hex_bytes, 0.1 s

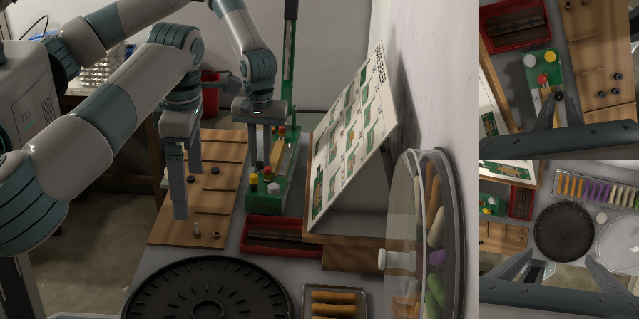R -106 578 830, 0 100 0, -10 0 -99, 128. L 28 784 1239, 0 100 1, -97 0 23, 21. Base. Camera 870, -2 53 85, 100 3 0

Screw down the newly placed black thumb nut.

8008008008008008000008008008008047FFA9AE4F800800800
